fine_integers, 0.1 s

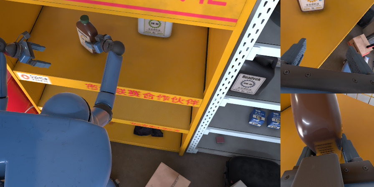R 715 -274 1036, 71 52 -48, 59 -81 -1, 59. L 592 -45 1100, 18 -68 -71, -97 -26 0, 94. Camera -272 -363 2186, 48 -8 -87, -15 -99 1
71529,-27355,103569,-23355,-7587,-13846,5918,59208,-4484,110044,20177,-15566,8271,9400

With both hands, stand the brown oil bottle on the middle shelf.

70134,-25604,103625,-22227,-9205,-13168,5600,59243,-4515,110003,20175,-15570,8268,9400
